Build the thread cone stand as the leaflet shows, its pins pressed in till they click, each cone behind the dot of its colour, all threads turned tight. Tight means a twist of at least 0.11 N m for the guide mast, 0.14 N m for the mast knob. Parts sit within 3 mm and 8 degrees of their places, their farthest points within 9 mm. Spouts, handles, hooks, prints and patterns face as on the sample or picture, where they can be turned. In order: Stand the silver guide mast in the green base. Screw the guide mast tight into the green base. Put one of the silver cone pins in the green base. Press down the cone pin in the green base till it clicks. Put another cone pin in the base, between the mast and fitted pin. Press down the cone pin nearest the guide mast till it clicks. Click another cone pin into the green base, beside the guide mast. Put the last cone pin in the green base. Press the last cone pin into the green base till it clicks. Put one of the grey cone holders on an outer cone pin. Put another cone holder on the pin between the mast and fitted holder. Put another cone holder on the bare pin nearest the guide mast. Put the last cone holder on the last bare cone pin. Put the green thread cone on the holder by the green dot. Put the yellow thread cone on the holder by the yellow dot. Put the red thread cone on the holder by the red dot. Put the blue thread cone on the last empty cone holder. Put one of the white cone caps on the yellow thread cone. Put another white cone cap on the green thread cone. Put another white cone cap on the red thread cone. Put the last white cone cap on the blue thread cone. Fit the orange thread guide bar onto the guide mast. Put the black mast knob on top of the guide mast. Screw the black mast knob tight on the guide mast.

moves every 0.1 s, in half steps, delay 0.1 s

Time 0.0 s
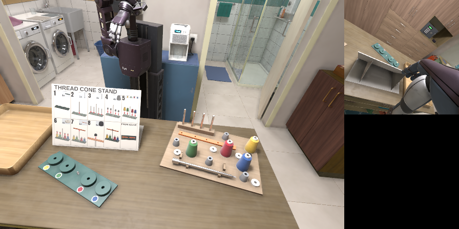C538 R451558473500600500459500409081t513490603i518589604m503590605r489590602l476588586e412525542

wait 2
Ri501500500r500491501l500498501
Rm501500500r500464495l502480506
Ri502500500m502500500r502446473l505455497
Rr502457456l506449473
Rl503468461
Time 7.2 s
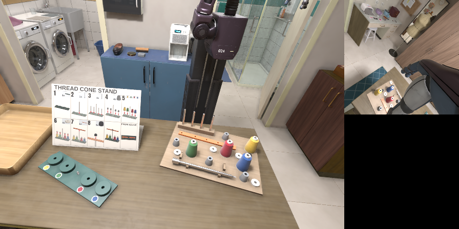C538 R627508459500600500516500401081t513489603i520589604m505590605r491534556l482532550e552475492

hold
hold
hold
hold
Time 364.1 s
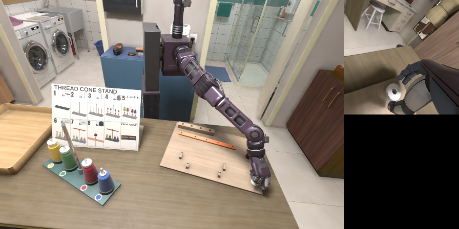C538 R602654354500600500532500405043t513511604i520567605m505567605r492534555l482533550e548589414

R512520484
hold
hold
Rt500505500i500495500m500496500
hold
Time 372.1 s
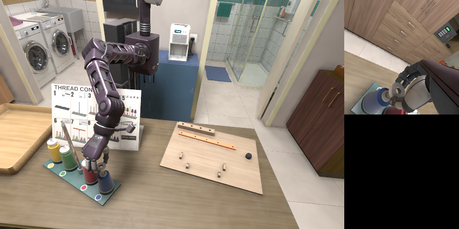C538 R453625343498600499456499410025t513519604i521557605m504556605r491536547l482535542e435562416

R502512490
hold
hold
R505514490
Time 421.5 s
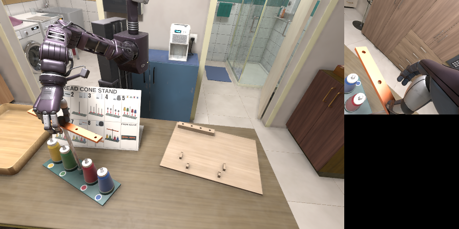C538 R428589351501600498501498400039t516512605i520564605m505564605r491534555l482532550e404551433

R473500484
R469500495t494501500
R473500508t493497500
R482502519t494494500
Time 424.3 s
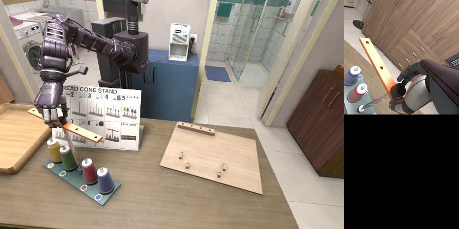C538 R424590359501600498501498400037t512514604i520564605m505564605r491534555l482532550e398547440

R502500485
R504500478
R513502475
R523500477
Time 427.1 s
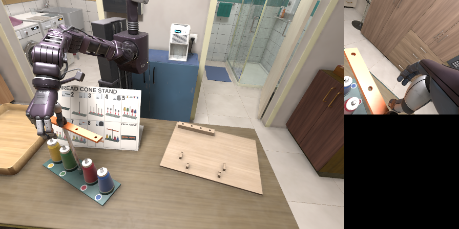C538 R425589346501600498501498400036t513515604i520564605m505564605r491534555l482532550e407554430

R469500522
R481502533
R498502540
R515502538
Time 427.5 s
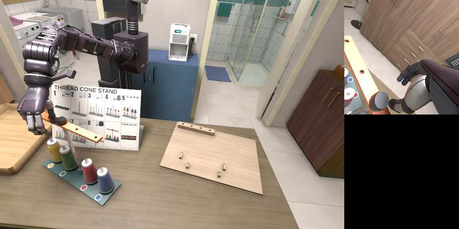C538 R418589351501600498501498400036t513515604i520564605m505564605r491534555l482532550e400552435

R531502526
R536502514
R525502502
hold
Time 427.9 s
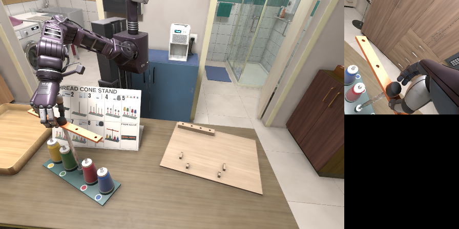C538 R423589358501600498501498400036t513515604i520564605m505564605r491534555l482532550e398548440

hold
R500502494i500499500m500499500
Rt500504500i500495500m500495500
R502504493
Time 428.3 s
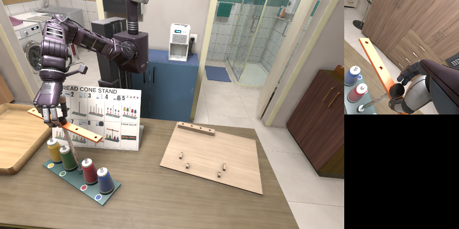C538 R424589359501600498501498400036t513515604i520563605m505564605r491534555l482532550e398547440

Rt500504500i500495500m500495500
Rt499504500i500496500m500495500
Rt499504500i500496500m500495500
Rt500504500i500495500m500495500
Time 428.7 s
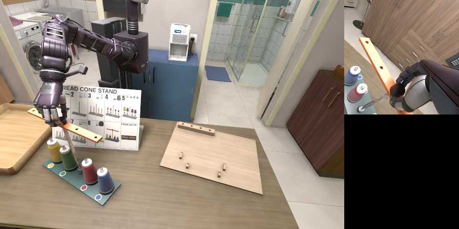C538 R424590359501600498501498400025t513519604i520557605m505558605r491534555l482532550e398548440

Rt500501500i500499500m500499500
R502502496500508500500t501509498i499496499m500496498r500500499l500500499
R502502496500522500500t502517495i499493498m499493497r500500498l500500498
R503502495500532500500t502522493i499490497m499490496
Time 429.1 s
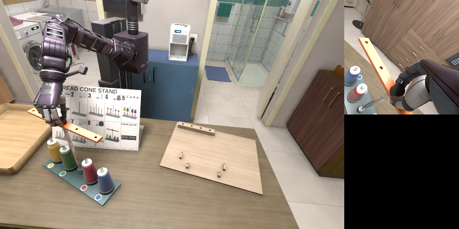C538 R424590359501600498499498400022t512521605i520556605m506556605r491534555l482532550e399547440

R503502495500536500500t502520493i499489496r500500498l501500498
R502500493500536500500t502521493i498488496m500489496r500500498l501501498
R502500493500536500500r500500498
R502500493500536500500t503521493r500500498l500500498
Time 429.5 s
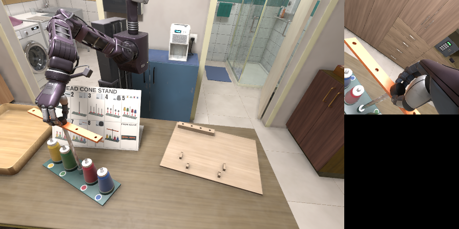C538 R424590359501600498475498403019t512523604i520555605m505555605r492534552l483533547e404542440

R502500493500538500500r500500498l500500498
R502500493500538500500
R503500495500536500500t504521493r500500498l500500498
R503500495500536500500
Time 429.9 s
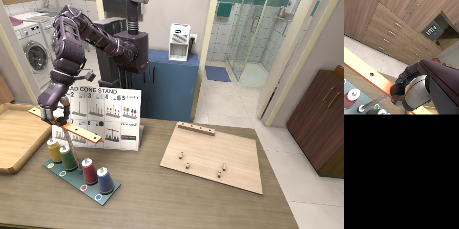C538 R424590359500600498450498413019t512523604i520555605m505555605r492534550l482533545e411539438

R502500493501536501500
R502500493501536501500r500501498l500501499
R502500493500536500500
R503500492500536500500
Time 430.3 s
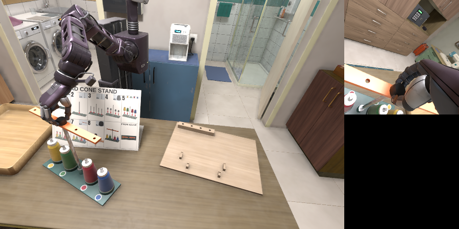C538 R424590359499600498430498429019t512523604i520555605m505554605r492534548l482533544e418538435

R503500492500536500500
R503500492500536500500e531476510
R503500492500536500500e539474511
R505500493501538501500e543476510
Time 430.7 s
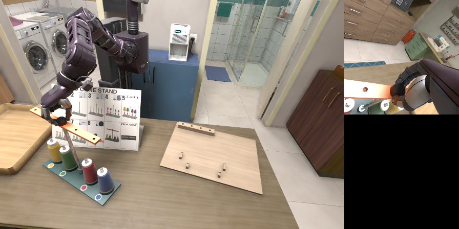C538 R424590359500600498414499449019t510523604i520554605m505554605r492535547l482534543e425539432

R503500492501536501500t507522493r500501500l500501500e542480508
R503500492500528500500e529478512
R503500492500516500500
R503500492
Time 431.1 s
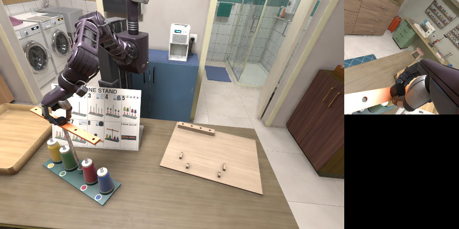C538 R424590358499600499404498471019t510523604i520554605m506555605r492536547l482535543e435540429

hold
Rt509522492m499488495
Rt507517495i499492498m499491497
Rt502506499i500497499m500497499
Rt500499500i500501500m500501500
Rt500497500i499503500m500503500
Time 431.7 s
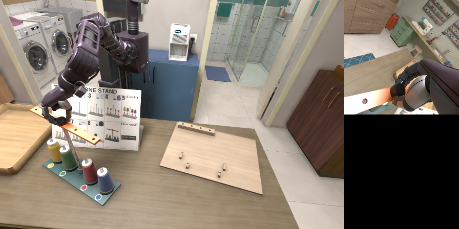C538 R424590358499600499404499473020t510522604i521554605m506555605r492536547l482535543e436541428

Rt500495500i499505500m500505500
Rt502493500i499509500m500508500r500500501l501498502
Rt503495500i500507500m500506500r500498505l500498505
Ri500504500r500499504l500498505
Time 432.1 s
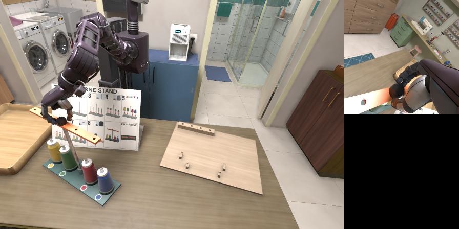C538 R424590359499600499404499473031t510517604i520560605m506561606r492536548l482534543e436541428

Rt502500500l500500502
Rr500500502l501500501
Rl501500501
hold
Rr500500502l500500502
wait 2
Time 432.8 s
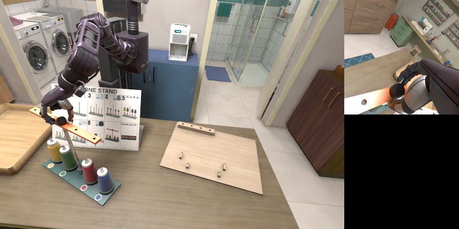C538 R424590359499600499404499473036t513515604i520564605m506564606r492534554l482533549e436541428

Rr500500501
Rr500499501
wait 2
R505504493500472500500
R505504493500442500500
R502500496501426499500
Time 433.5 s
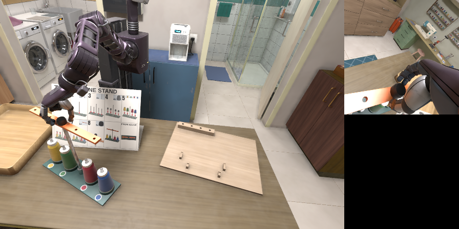C538 R424590358499600499408499461036t513515604i520564605m506564606r492533555l482533550e435539429

R502500496503422500500
R503502492503420500500
R505504490500420500500
R503502492500424500500
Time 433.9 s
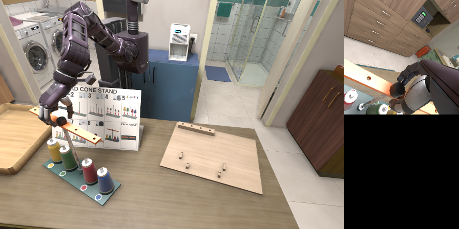C538 R424590359500600500442499419036t513515604i520564605m506564606r492533555l482533550e421535437

R503502495500434500500
R503500495500460500500
R502502493500484500500
hold
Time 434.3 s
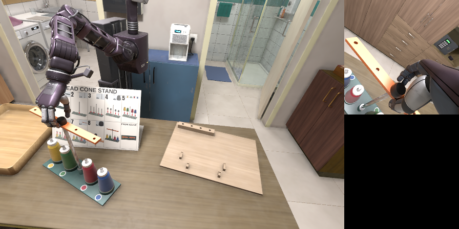C538 R424590359500600499476499403036t513515604i520564605m506564606r492533555l482533550e408539440

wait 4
R502500493
hold
R502500493
hold
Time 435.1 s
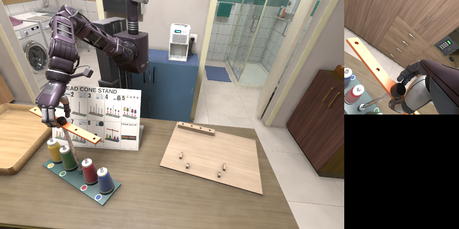C538 R424590359500600499477499403036t513515604i520564605m506564606r492533555l482533550e407539440

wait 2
Rt500505500i500495500m500494500
R502504493
Rt500505500m500494500
Rt500504500i500495500m500494500
Rt500504500m500494500
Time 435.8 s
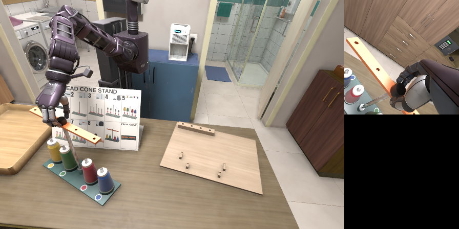C538 R424590359500600499477499403027t513519604i520559605m506558606r492533555l482533550e407539440

Rt500504500i500495500m500499499
Rt500499500i500497500
Rt501510498i499496499m499493498r500500499
Rt502519494i499492497m499488496r500500498l500500498
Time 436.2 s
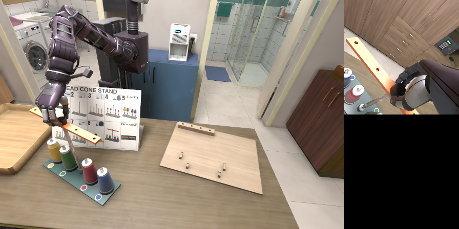C538 R424590359500600499477499403023t513521605i520556606m506557605r492533555l482533550e407539440

R503502495t502519494i499491497r500500497l501500498
Rt502519494i499491497m500489496
Rr500500498l501500498
Rr500500498
Rr500500498l500500498
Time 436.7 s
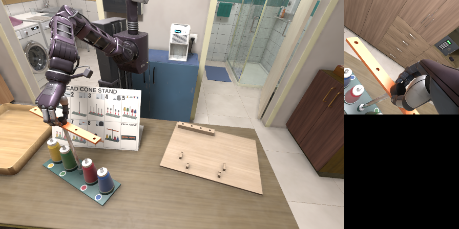C538 R424590359500600499477499403019t513523604i520555605m506555606r492533552l483533547e407539440

hold
R503500495500506500500t502519493i498490497r500500498l500500498
R505500493500518500500t502522492i498489497m499487495r500500498
R505500493500526500500t502520493i498490497m499488495l500501498
R503500495500528500500t503518495i499491498m499489496r499501498
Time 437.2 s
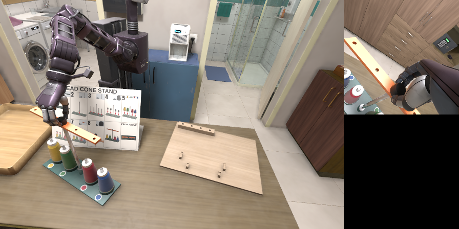C538 R424590359500600499472499404019t512523604i520555605m505555606r492533550l482533545e409538440

R503500495500530500500t505519494i499491497m500488495
R503500495500530500500t507522493i499490497m500487495l500501499
R503500495500530500500t508525491i498489496m499485494r500501499
R503500495500530500500t508526490i498488496m498484493
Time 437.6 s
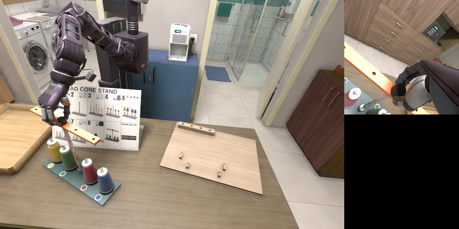C538 R425590359500600499453499412019t509523604i520554605m506556606r491534548l482534543e415536438

R503500495501526501500t509526490r500501500
R502500496501518501500r500501500l500501500
R502500496500512500500
R502500496501510499500
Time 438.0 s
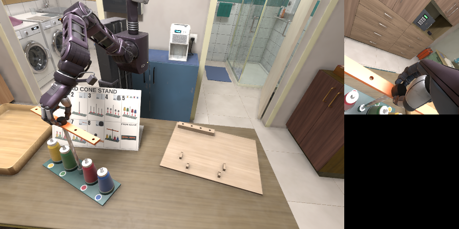C538 R425590358499600499438499421018t509524604i521553605m504556606r492535547l482535543e420535437

R502500496501510499500
R502500496500512500500t511526490r500501499
R502500496500512500500
R502500496501510501500
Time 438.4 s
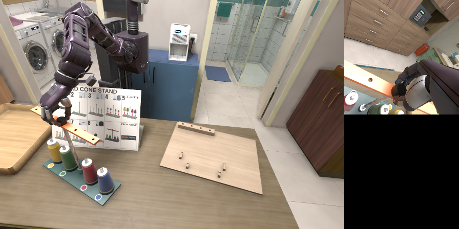C538 R425590358500600499433499426018t509524604i521553605m504556606r492536547l482536543e422535436

R502500496501510501500
R502500496500510500500
R502500496501512499500t512526490i497489496
R502500496501512499500
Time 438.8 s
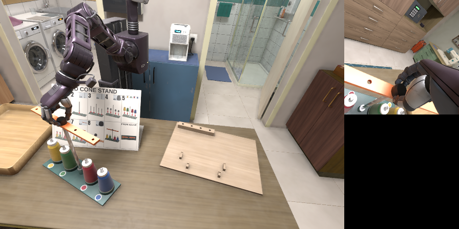C538 R425590358500600499428499431018t509524604i521553605m504556606r492536547l482536543e424535435

R502500496501508501500
Rt513526489
hold
hold
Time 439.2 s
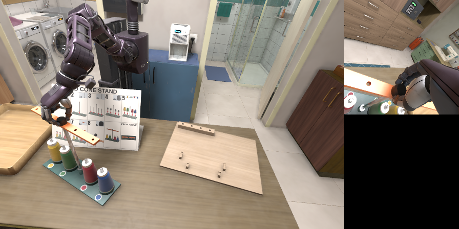C538 R425590358499600499425499434018t510524604i520553605m504556606r492536547l482536543e425535435

R502502496500500500500
hold
hold
hold
